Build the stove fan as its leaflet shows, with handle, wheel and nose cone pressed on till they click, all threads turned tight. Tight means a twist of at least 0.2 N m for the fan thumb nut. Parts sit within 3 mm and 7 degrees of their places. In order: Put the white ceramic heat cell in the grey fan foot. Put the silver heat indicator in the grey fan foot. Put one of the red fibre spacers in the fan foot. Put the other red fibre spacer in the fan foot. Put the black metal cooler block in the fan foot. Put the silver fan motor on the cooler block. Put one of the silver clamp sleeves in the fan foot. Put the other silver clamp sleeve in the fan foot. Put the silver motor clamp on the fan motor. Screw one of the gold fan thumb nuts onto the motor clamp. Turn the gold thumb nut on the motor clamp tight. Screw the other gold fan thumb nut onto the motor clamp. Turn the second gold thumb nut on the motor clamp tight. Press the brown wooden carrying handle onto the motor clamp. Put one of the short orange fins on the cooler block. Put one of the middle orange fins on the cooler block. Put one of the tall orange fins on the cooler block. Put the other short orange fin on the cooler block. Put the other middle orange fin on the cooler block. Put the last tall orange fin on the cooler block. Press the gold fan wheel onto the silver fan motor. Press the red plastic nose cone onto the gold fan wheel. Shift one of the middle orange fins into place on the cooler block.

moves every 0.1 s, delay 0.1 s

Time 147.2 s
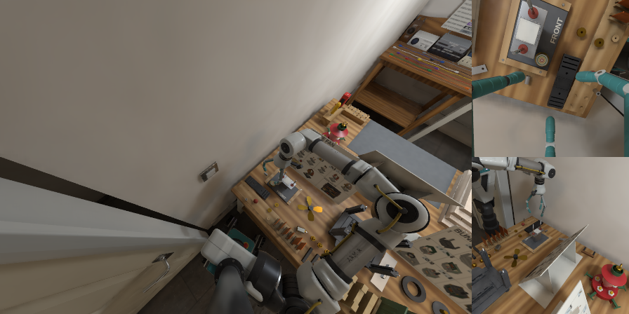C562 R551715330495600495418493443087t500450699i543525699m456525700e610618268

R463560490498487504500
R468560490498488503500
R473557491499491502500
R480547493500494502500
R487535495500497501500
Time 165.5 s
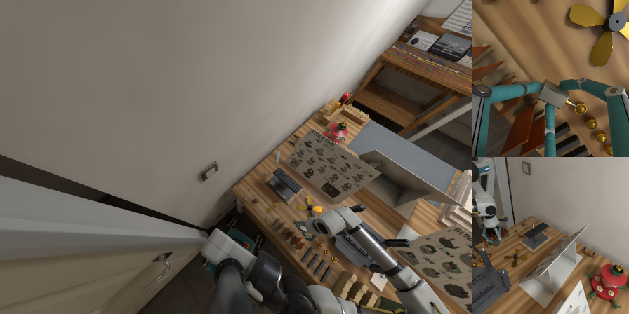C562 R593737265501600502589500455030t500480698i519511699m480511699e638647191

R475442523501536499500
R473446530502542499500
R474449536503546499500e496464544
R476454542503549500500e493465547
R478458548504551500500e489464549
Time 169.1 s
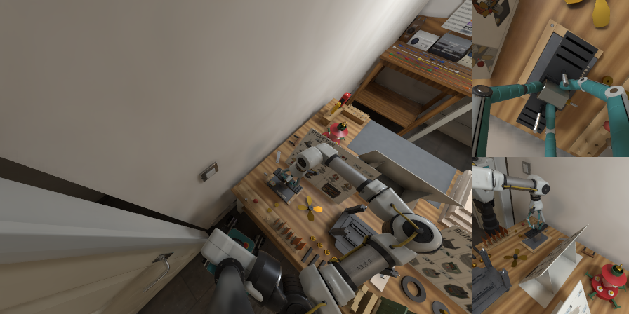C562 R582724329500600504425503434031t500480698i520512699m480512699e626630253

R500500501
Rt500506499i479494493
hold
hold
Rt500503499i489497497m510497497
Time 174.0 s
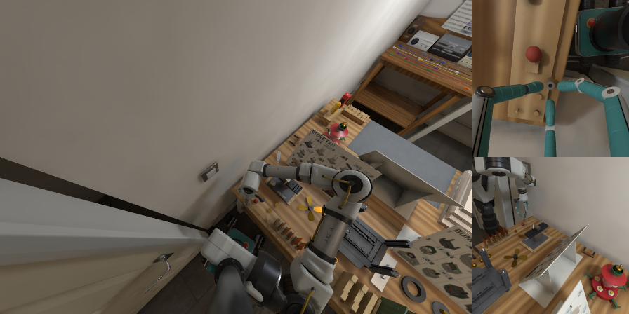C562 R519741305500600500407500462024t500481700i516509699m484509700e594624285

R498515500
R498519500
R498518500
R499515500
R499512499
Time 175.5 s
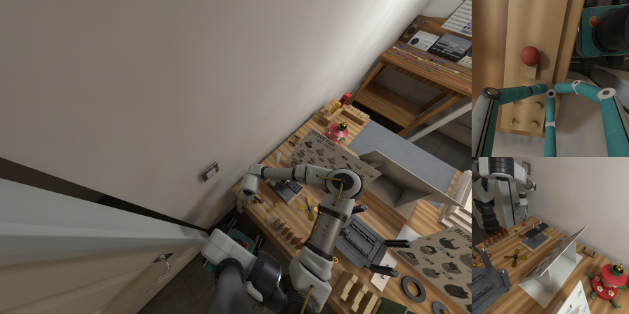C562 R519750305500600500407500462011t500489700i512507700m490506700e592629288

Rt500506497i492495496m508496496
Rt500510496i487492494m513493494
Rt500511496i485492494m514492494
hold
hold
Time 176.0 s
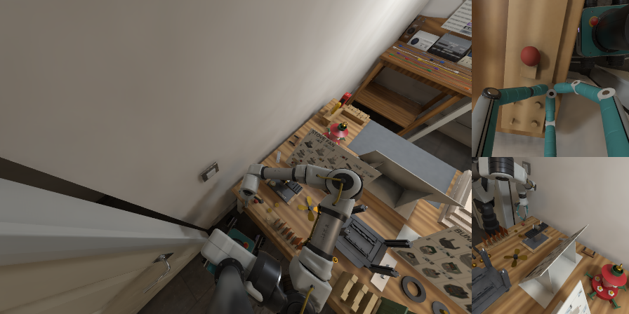C562 R519750305500600500407500462009t500490699i511507699m491505699e592630288

R498492500
R499485500
R503478502
R508475504500501499500
R518470510500502500500
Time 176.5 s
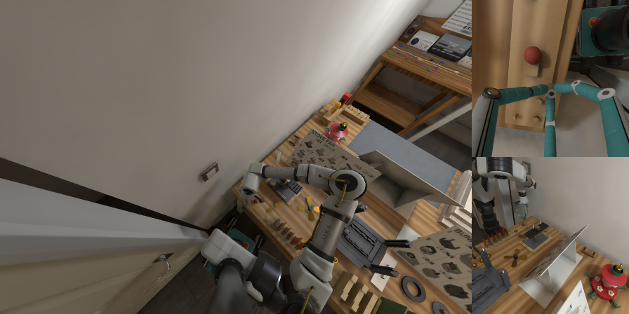C562 R520744306500600501407500462009t500490699i511507699m491505699e594626286

R528465515500503500500
R537461520499503500500
R542459523499504500500
R546458525500504500500
R548459526500505500500i486491494m514494494e527487467
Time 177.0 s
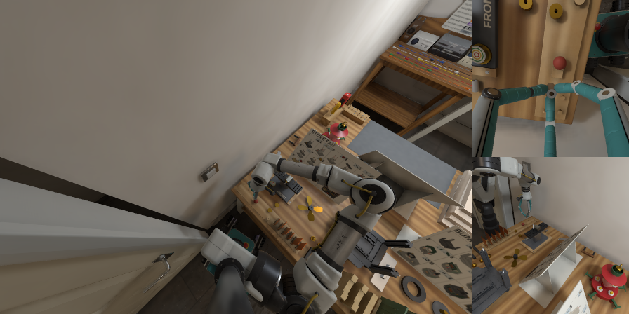C562 R535729314500600500406500467009t500490699i511507699m491505699e606621274

R549460526500505499500e524488469
R548460527500506499500
R548461527500506499500
R549462527500505500500
R550463527500504500500
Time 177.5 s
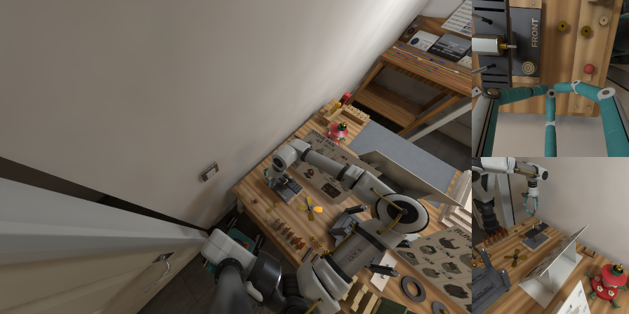C562 R556713325500600500403500474009t500490699i511506699m492505699e614617262

R549465527500504500500
R545471525
R538478521500503499500i485493494m513493495
R526490514
R515500508t500508498i487494495m511494496
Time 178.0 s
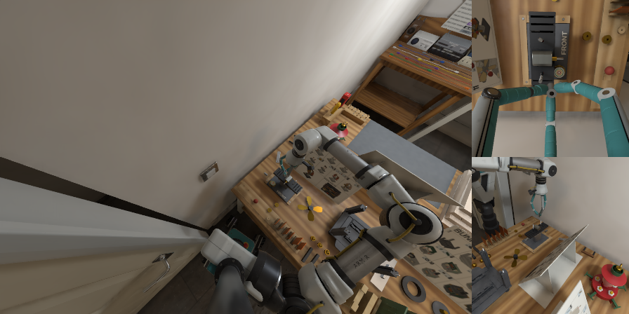C562 R574703335499600500402499479009t500490699i511507699m492505699e617617258

R506504504
R502503502i487493495
hold
hold
R498499499501500500500
hold
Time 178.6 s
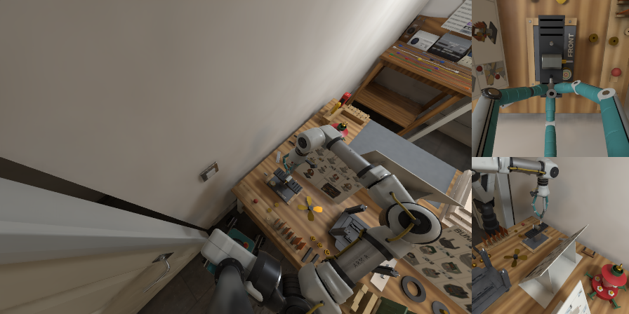C562 R576704336500600500402500479009t500490699i511507699m492505699e618618258

hold
hold
R499503500500500501500
R499506501499500503500
R499509500
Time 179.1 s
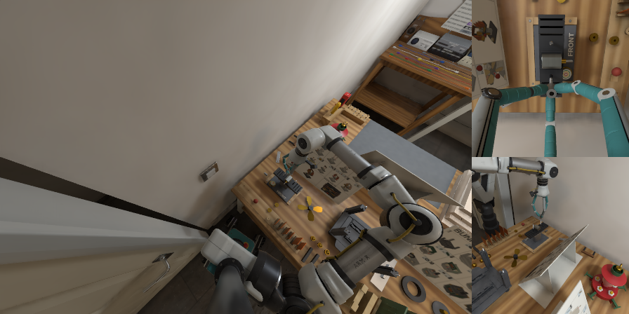C562 R576704336499600501402499479009t500490699i511507699m492505699e618619258

R499510500
R499514500
R498518500
R498522500
R498522500e502509503
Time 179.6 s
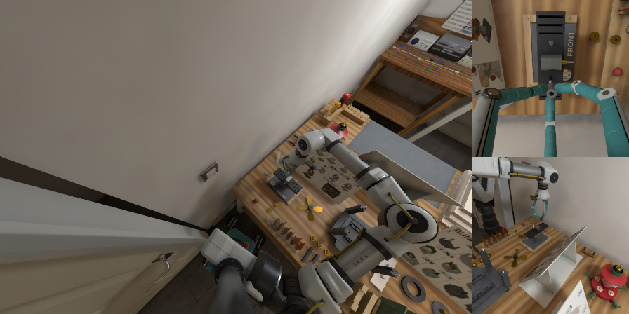C562 R576710336497600500402497479009t500490699i511507699m492505699e619623259

R499516499e502506501
R500509499
hold
R499500501
R498500501
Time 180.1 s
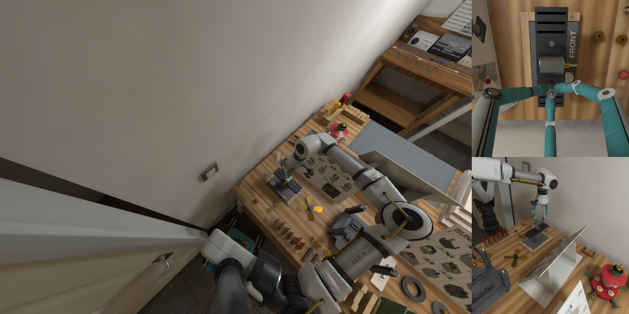C562 R576716336497600500402497479009t500490699i511507699m491505699e619624260

R497500501t501507497i486492494m512495495
R497500499
hold
R499500498t501506498i489494496m509496497
R500502499t501506498
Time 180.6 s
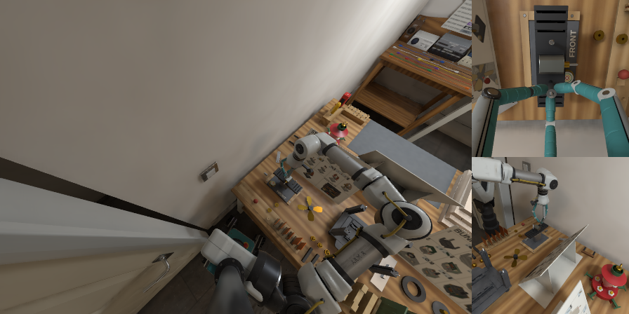C562 R576716336497600500402497479009t500490699i511506699m492505699e619624260

R500508500t501506498i488494495
R499514500t501506498
R498516500
R498513500
R498508500
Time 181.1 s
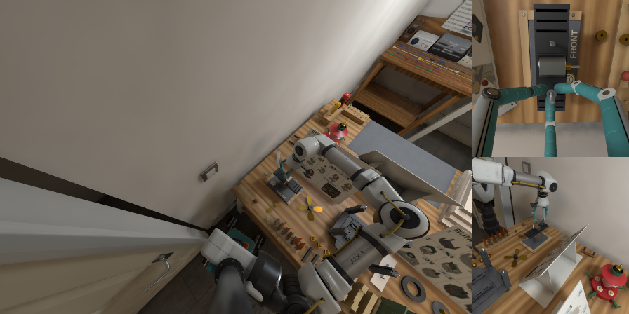C562 R576721336497600500402497479009t500490699i511507699m491505700e620626261

hold
hold
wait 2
Rt500503499i494497498m505498498
Rt500501500i500500501m500500501
Rt500499500i501500500m499500500
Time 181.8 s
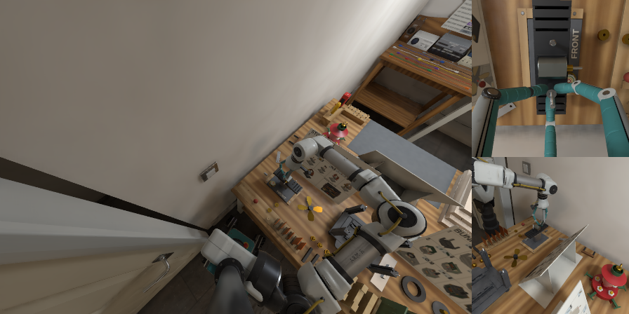C562 R576722336497600500402497479010t500489699i511507699m491506700e620627261

Rt500498500i501501500m499501500
Rt500497500i501501499m498501499
Rt500497500i502501500m498502500
Rt500497500i503502500m497502500
Rt500497500i502501500m496502500
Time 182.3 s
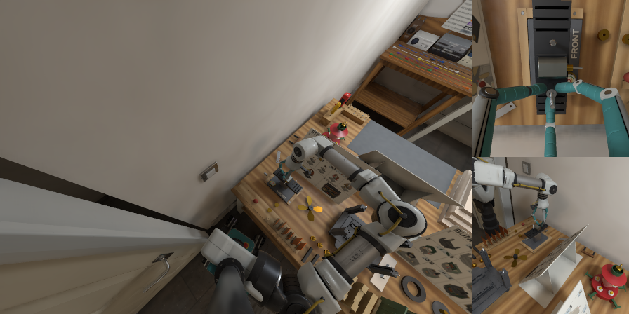C562 R576722336497600500402497479016t500486699i514508699m488507700e620627261

Ri501500500
hold
R499497499t500499500
R499494499
R499490499
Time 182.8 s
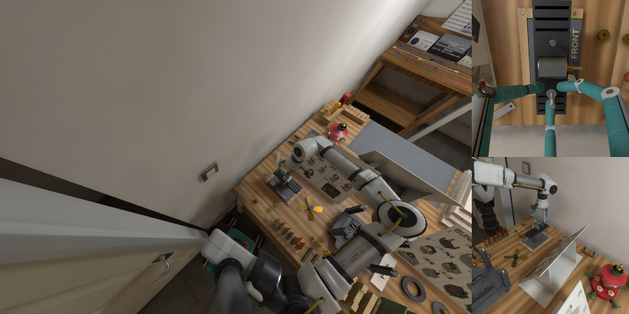C562 R576722336497600500402497479022t500483699i515509699m485509700e620627261

R499486500
R499483500
R499482500
R499484500
hold
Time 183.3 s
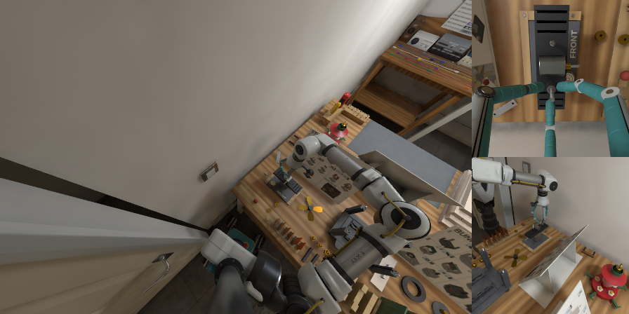C562 R576717336497600500402497479022t500483699i515509699m485509700e619624260

hold
hold
hold
R496490501t500497500i502501500m498501500
R492483503
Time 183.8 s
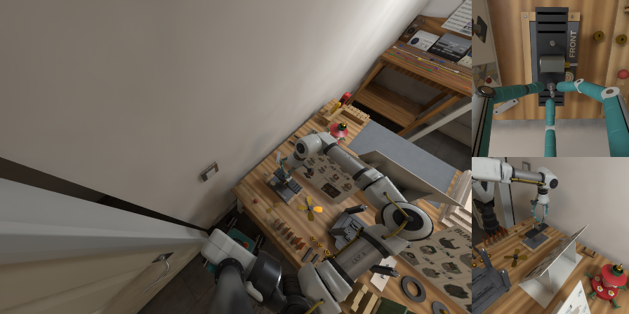C562 R576715336497600500402497479023t500482699i515509699m484509700e619624259

R485482508
R477489513500499499500
R469503519
R463517523500498499500e476505531
R461532524500498499500e474513535
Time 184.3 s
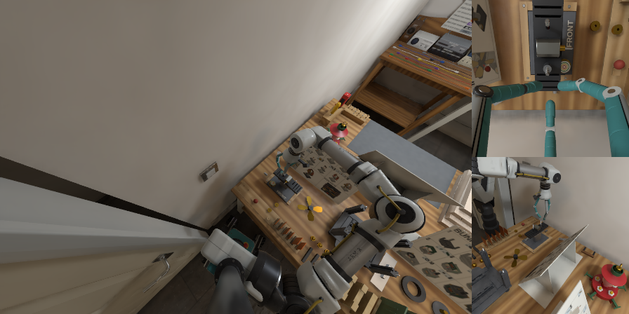C562 R567712342498600500403498478027t500480699i517510699m483510700e613622267

R462542523501498499500e474520536
R467550519501498498500
R472554516501498499500
R479555511501498499500
R485553508
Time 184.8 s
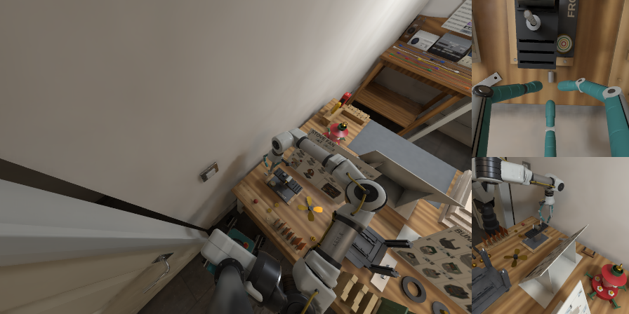C562 R555732350499600499403499475027t500480699i517510699m483510700e603632280

R491544504
R494533502
R497520500
hold
hold
